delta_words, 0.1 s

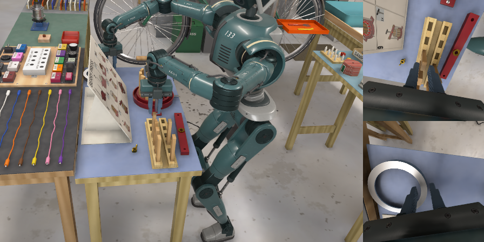R -281 827 1551, 0 100 0, 86 0 50, 28. L -32 726 1049, -1 100 0, 98 1 18, 21. Base. Camera 872, 6 59 81, 100 -9 0

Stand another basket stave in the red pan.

R right 0 L down 21 tipaway 0 B500500500
